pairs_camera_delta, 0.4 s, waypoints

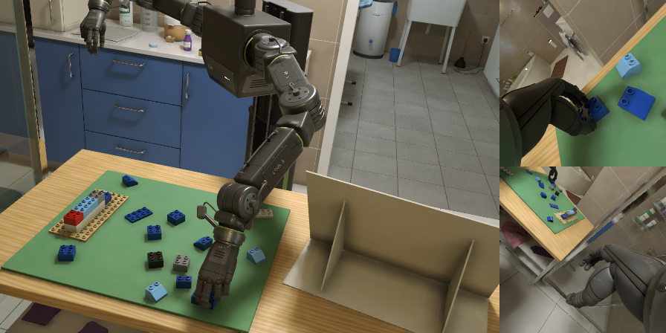R -484 -377 1615, -9 88 47, -12 46 -88, 53, tips 13 6 104, 20 72 106, 6 72 105, -8 34 55, -18 33 50. L -82 260 1017, -9 88 47, 34 -42 84, 29, tips 13 -17 105, 21 -58 106, 6 -58 106, -8 -34 56, -18 -33 50. Base. Camera 742, 9 -88 -47

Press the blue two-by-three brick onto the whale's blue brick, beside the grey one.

R: position x=+0 y=+0 z=+0 rotation rx=-0.1 ry=+0.0 rz=-0.1 grip=-1 thumb thumb_x=+0 thumb_y=+0 thumb_z=+0 index index_x=+0 index_y=+0 index_z=+0 middle middle_x=+0 middle_y=+1 middle_z=+0 ring ring_x=+0 ring_y=+0 ring_z=+0 little little_x=+0 little_y=+0 little_z=+0 | L: position x=+0 y=-4 z=-2 grip=-18 thumb thumb_x=+3 thumb_y=-28 thumb_z=-9 index index_x=-2 index_y=+14 index_z=-4 middle middle_x=-1 middle_y=+13 middle_z=-5 ring ring_x=+0 ring_y=+0 ring_z=-3 little little_x=+0 little_y=+0 little_z=-2 | base forward=+0 left=+0 turn_left=+0.0
